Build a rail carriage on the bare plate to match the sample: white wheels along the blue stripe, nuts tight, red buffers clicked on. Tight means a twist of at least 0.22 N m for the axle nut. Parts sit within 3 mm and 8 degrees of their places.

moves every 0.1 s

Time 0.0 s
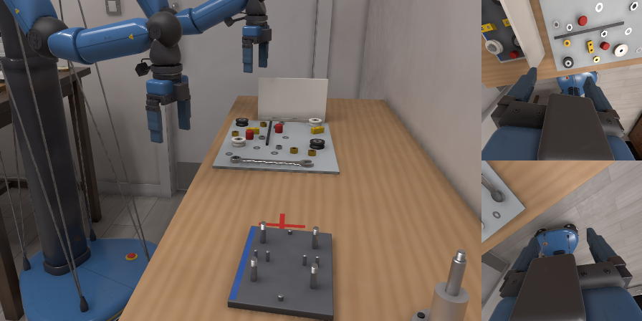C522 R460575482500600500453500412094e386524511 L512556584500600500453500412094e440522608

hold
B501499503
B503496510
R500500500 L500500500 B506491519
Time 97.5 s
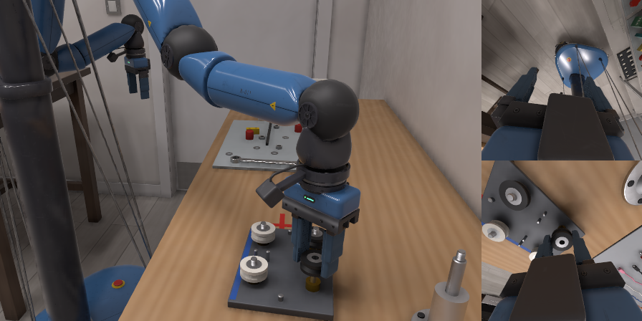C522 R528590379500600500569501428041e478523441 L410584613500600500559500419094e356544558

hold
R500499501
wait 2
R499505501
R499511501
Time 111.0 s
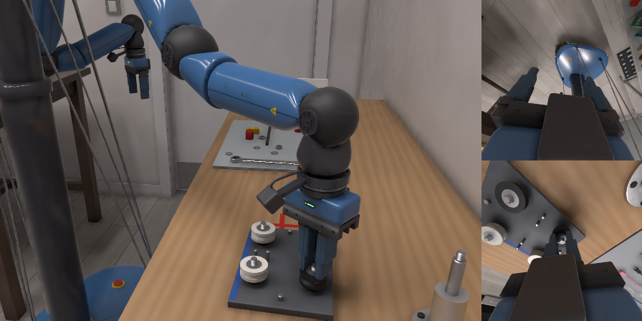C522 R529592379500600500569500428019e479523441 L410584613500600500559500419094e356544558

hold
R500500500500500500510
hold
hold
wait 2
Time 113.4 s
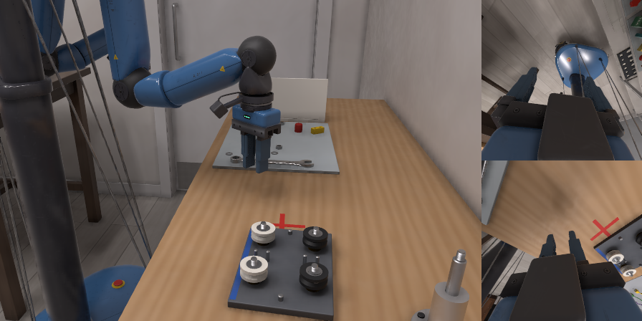C522 R508585459500600499569499428029e439549490 L410584614500600500559500419094e356544558

R491500562
R499501562
R502501564
R484501566
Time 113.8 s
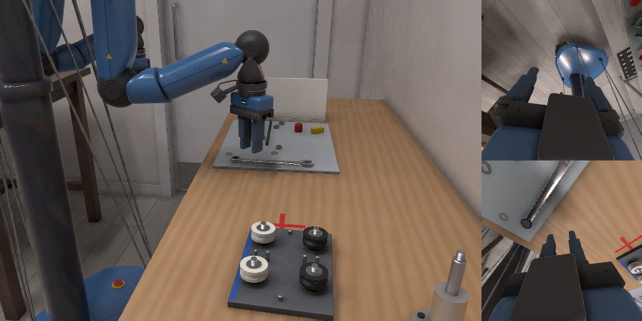C522 R507585484500600499569499428029e430548491 L410584613500600500559500419094e356544558

R463501566
R466504560
R479508551
R489512537
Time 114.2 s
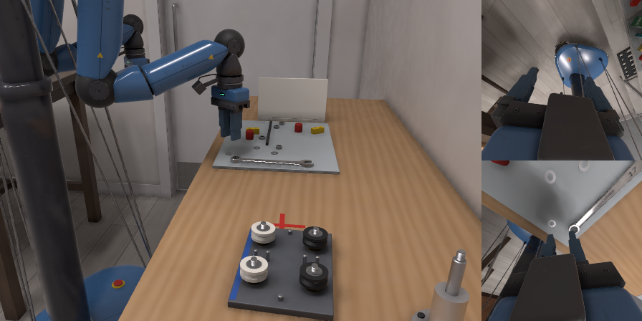C522 R493587512500600499569499428029e421547484 L409584614500600500559500419094e356544558

R495515523
R499513511
R500508504
R499503501
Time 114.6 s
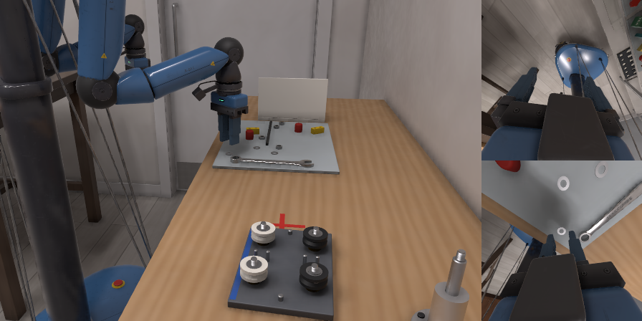C522 R493592516500600500569500428029e421547482 L410584613500600500559500419094e356544558

hold
hold
hold
hold
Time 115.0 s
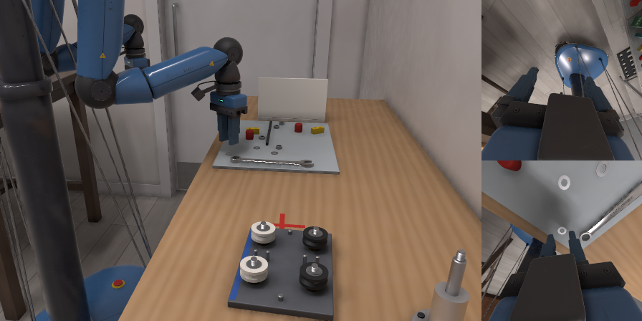C522 R492592516500600500569500428029e421547482 L410584613500600500559500419094e356544558

hold
R500505500
R500511500
R500516500
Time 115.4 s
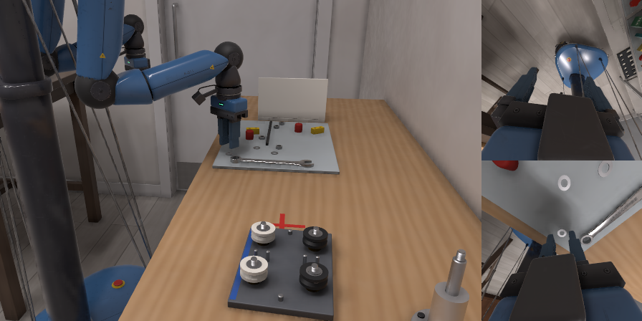C522 R493595516500600500569500428029e421547482 L410584613500600500559500419094e356544558

R500518500
R500514500
R500508500
R500503500
